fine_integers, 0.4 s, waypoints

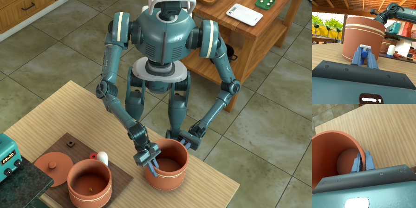R 662 8 128, 41 47 -78, 75 -66 0, 11. L 475 123 56, 81 -49 33, -51 -86 -1, 17. Base. Camera 1540 -60 1571, -66 3 -75, -5 100 8
66211,786,12769,-24839,-11327,-8738,1145,47513,12326,5635,15393,-4346,21824,1672,0,0,0

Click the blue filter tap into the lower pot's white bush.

66420,596,12769,-24774,-11361,-8728,0,47723,12136,5635,15490,-4367,21757,74,2,1,-2
